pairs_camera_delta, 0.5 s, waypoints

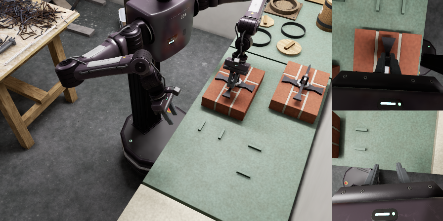R 25 27 1360, 40 69 60, -32 72 -61, 42. L 307 -121 1581, -18 86 48, -88 -36 30, 10. Base. Camera 1252, 0 -65 -76

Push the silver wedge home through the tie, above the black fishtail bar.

R: position x=+0 y=+0 z=+0 | L: position x=+16 y=-22 z=+21 rotation rx=+0.1 ry=-0.4 rz=+0.3 grip=-10 | base forward=+0 left=+0 turn_left=+0.0
